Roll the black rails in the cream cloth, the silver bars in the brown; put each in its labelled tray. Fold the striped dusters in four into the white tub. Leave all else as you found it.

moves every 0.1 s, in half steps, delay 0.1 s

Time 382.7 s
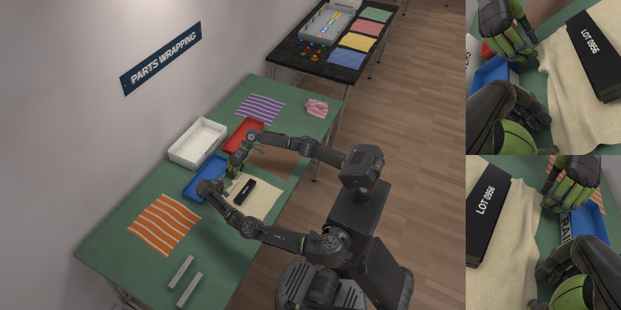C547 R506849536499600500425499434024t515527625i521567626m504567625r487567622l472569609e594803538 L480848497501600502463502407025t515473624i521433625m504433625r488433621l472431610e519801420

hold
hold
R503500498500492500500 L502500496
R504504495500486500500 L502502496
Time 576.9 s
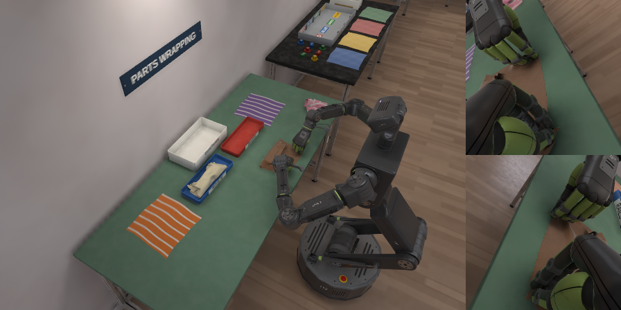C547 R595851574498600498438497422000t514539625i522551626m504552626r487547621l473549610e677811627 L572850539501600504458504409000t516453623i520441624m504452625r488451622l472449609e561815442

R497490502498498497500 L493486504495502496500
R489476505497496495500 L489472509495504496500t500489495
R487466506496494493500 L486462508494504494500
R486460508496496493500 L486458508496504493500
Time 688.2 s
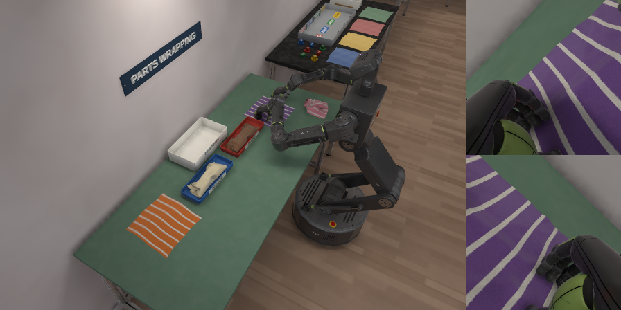C547 R573852690500600501411500546037t515520625i521573625m504573625r487574622l472575609e662809716 L547850651500600501575501434036t515479625i521427625m504427625r487426622l472424609e561810558

R502506499498500497500 L501508497
Lt500502500
L501508497499500498500
Rt501500499
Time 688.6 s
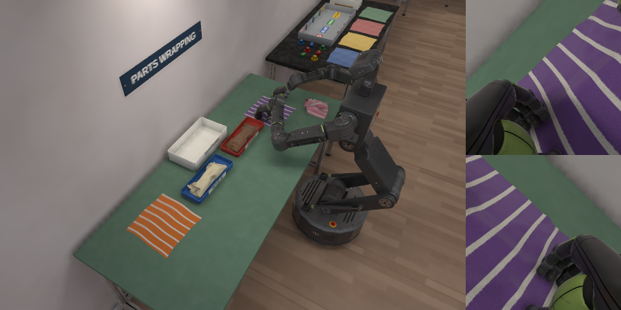C547 R573852690502600500411502546037t515521625i521573625m504573625r487574622l472575609e662809716 L547850651500600501575501434037t515479624i521427625m504427625r487426622l472424609e561810558

hold
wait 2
Rt499503500i500497500m500497500r500496500l500496500 Lt500498500i500502500m500503500r500503500l500503500
R502508499t499504500i500496500m500496500r500495500l500495500 L501508497t500496500i500504500m500504500r500505500l500504500
R500508500i500496500m500496500r500495500l500495500 L500508500m500504500r500505500l500504500
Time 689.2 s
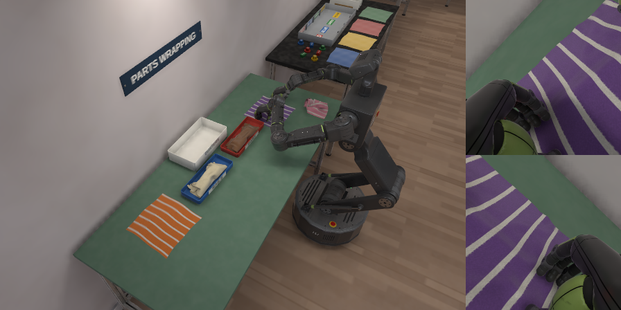C547 R573852690501600500411501546036t516521624i521572625m504572625r487573622l472575609e662809716 L547850651500600501575500434036t515479624i521427625m504428625r487427622l472425609e561810557

R498508501t500504500i500496500m500496500r500495500l501495500 L498508501t500495500i500504500m500504500r500505500l500505500
R498508501i500496500m500496500r500495500l501495500 L497508502t500495500i500504500m500504500r500505500l500505500
R498508501500500500500t500504500i500496500m500496500r500495500l500495500 L497506502i500504500m500504500r500505500l500505500
R498508501t500504500i500496500m500496500r500495500l500495500 L497508502t500495500i500504500m500504500r500505500l500506500
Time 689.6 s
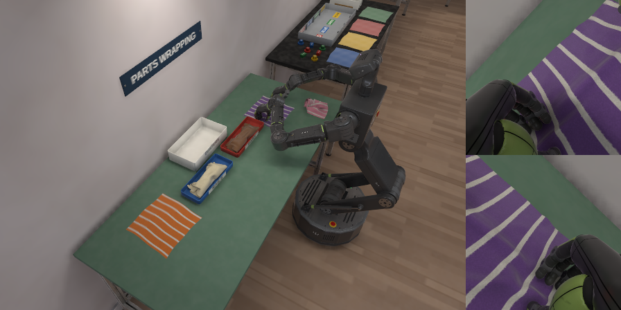C547 R572852691501600500411501546027t515525624i521568625m504567625r487566622l473568609e661809716 L546850652501600501575500434028t515476624i521432625m504433625r487433622l472431609e561810558

R498508501t500504500i500496500m500496500r500495500l500495500 L497508502t500495500i500504500m500504500r500505500l500506500
R498508501t500504500i500496500m500496500r500495500l500495500 L496506500499500503500t500495500i500504500m500504500r500505500l500506500
R498506501501500502500t500505500i500496500m500496500r500495500l500495500 L496506500t501494500i500504500m500504500r500505500l500506500
R497506502i500496500m500496500r500495500l500495500 L497508502501500502500t500494500i500504500m500504500r500505500l500506500
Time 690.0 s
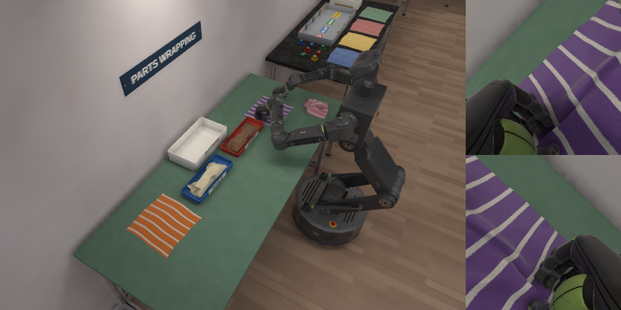C547 R571852691501600500411501546020t514528624i521563625m504562625r487560622l472562609e661809716 L545850653500600500575500434019t515472625i521437625m504438625r487440622l472438609e561810559

R497508502501500502500t501505500i500496500m500496500r500494500l500494500 L497508502t500494500i500504500m500504500r500505500l501506500
R497508502t501505500i500496500m500496500r500494500l500494500 L498506501502500503500t501494499i500504500m500504500r500505500l501506500
R498506504503500501500t501505500i500496500m500496500r500494500l500494500 L497508502t501494499i500504500m500504500r500505500l500506500
R498508504502500503500t501505500i500496500m500496500r500494500l501494500 L497508502503498501500t501494500i500504500m500504500r500505500l500506500
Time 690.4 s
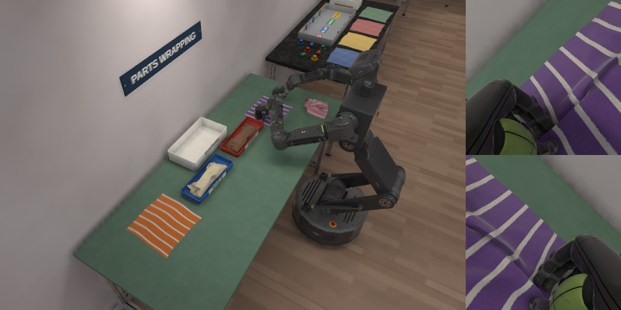C547 R570852691499600500411499546011t514532624i521558625m504557625r487553622l472555609e661809715 L544850653499600501575502433009t514466625i521442625m504443625r487446622l472445610e561810559

Rt500505500i500496500m500496500 L497506499501498502500t500496500i500505500m500504500r500505500
Rt500505500i500496500m500495500 L499506498501500502500t500496500i500505500m500505500r500505500
R501506502t500506500i500495500m500495500 L499508498t500495500i500505500m500505500
Rt500502500i500495500m500495500 Lt500499500i500505500m500506500
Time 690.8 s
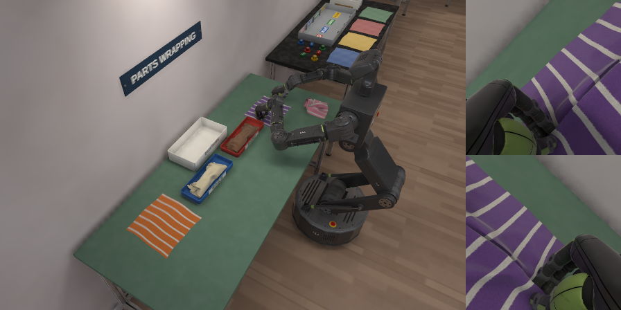C547 R570852692498600501411498546002t515536625i521554625m504553625r487548622l473549610e661809715 L544850654498600503575504434001t515462625i521447626m504446626r487452622l472451610e561810559

Ri500495499m500495500 Li500506498m500507499
R502508499t500507498i500498499m500499499 Lt500490497m500504498
Rt501514496i499495498m500498498 Lt501482494i499507497m500504497
Rt502521493i499492496m501497497 Lt502476491i499509496m501506496
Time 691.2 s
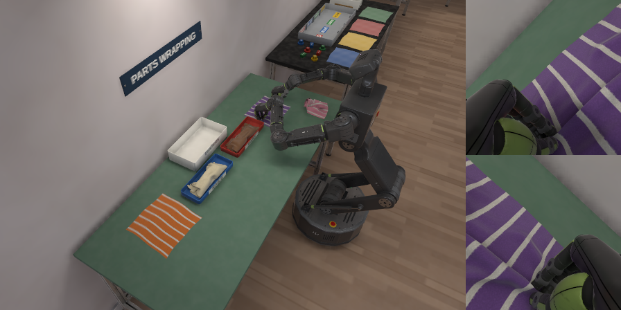C547 R569852692498600501411497546000t515536625i521550625m504549626r487547622l473549609e661809715 L543850654497600503575504434000t515464625i521451625m504450626r487454622l472451610e561810559

Rt502522492i499490496m501495497 Lt502477492m501506497
hold
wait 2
Lt501478492
Li498510496m500505498
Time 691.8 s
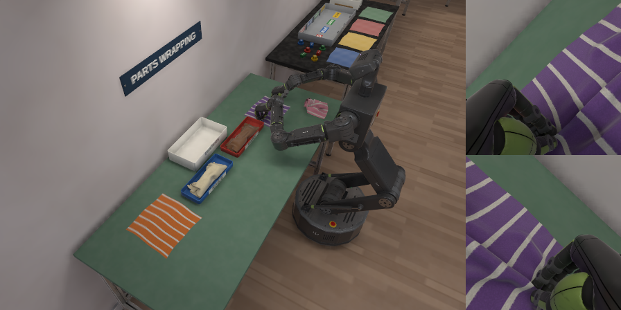C547 R570852692498600501411497546000t515539625i521552626m504551625r487547622l473549609e661809715 L544850654498600503575504434000t515462625i521451625m504452625r487454622l472451610e561810559

hold
R503504501 L501506497
R503498501 L501498497t502478492
R503486501 L499488498
R503474501 L499476498
R504468500 L500466496
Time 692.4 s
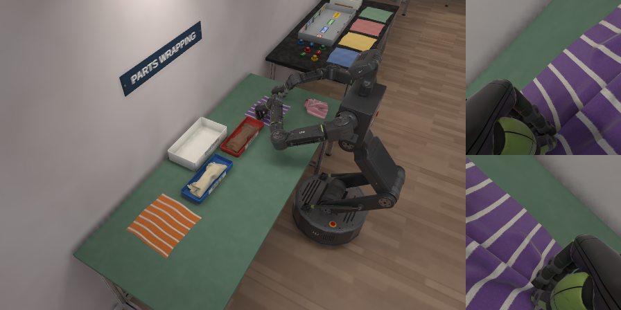C547 R570850692498600501411498546000t515539625i521552626m504551625r487547622l473549609e661809716 L544849654498600503575503434000t515462625i521450625m504452625r487454622l472451610e561810559

R504468500 L501466495
R503468501 L502468496
R502468499 L501468497
R502472499 L499472498
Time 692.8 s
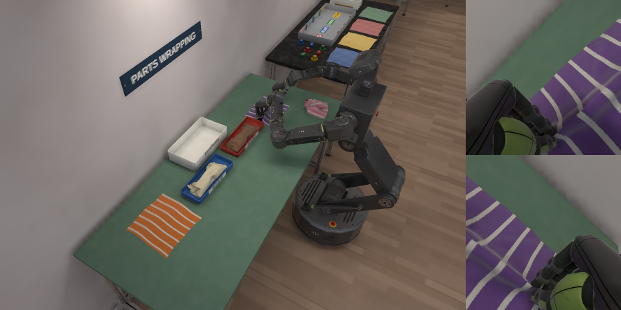C547 R570843692498600501411498546000t515540625i521552626m504550625r487547622l473549609e660806716 L544842653498600503575504434000t515462625i521450625m504452625r487454622l472451610e560807559

R502478499 L501478497
R502486499 L502486499
hold
hold
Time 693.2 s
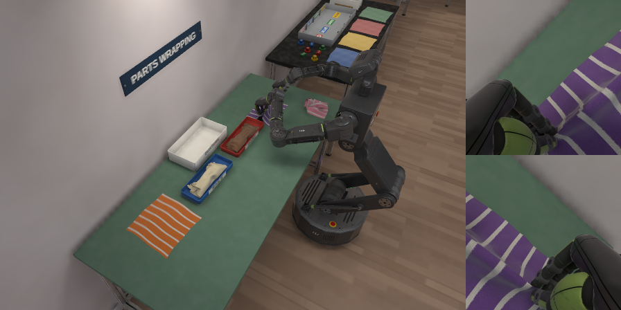C547 R570840692498600501411498546000t515540625i521552626m504550625r487547622l473549609e660804717 L544838653498600503575503434000t515462625i521450625m504452625r487454622l472451610e559805559

hold
L501498497
hold
L501498497
hold
hold
L501498497
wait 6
R503484498 L503484498
R505468497 L505470497
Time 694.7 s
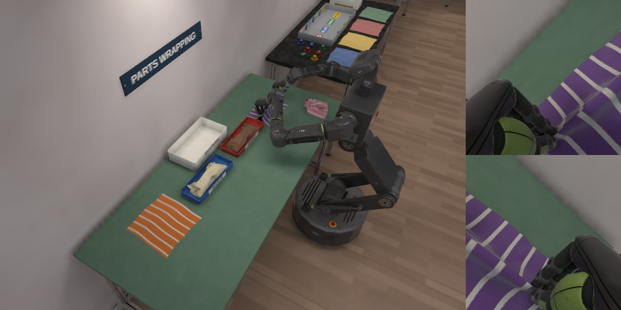C547 R570840692498600501411498546000t515540625i521552626m504550625r487547622l473549609e660804717 L543838653498600503575503434000t515462625i521450625m504452625r487454622l472451610e559805559

R510456494 L510456494
R514448492 L515448491e494472501
R515446491 L517444490e494468501
R516448488 L519448489
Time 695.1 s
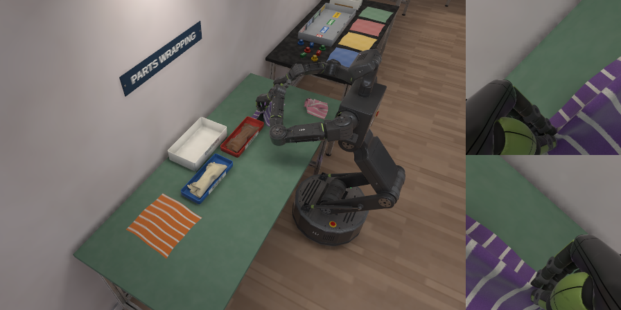C547 R572831691498600501411498546000t515540625i521552626m504550625r487547622l473549609e659801717 L545830652498600503575504434000t515462625i521450625m504452625r487454622l472451610e558801559

R518450487 L522450486497498499500
R522452486501498497500e501470506 L524450485496496498500
R527452483500496496500 L530452484498496497500
R529456482498496497500 L531456481498498497500
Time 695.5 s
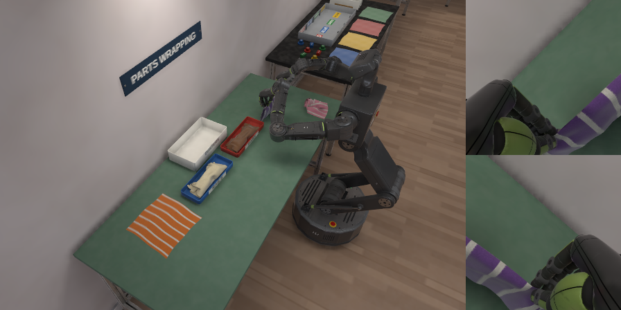C547 R575821689498600501411498545000t515540625i521552626m504550625r487547622l473549609e659795718 L550819649498600501576502435000t515462625i521450625m504452625r487454622l472451610e557795560

R525466483 L526466484497498499500
R519476489 L519478489497498499500
R509486495500498500500 L510488494
hold
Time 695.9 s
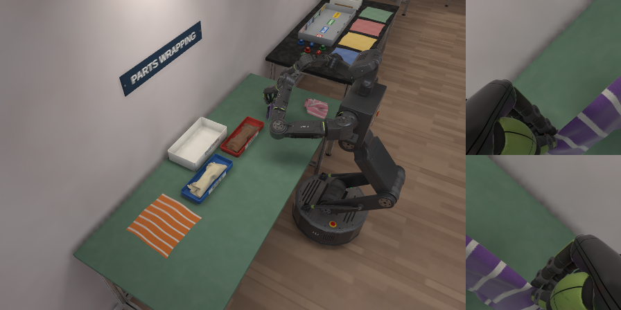C547 R580813686500600501410500544000t515540625i521552626m504550625r487547622l473549609e660791719 L555812646499600500577500436000t515462625i521450625m504452625r487454622l472451610e557792561

hold
hold
hold
hold
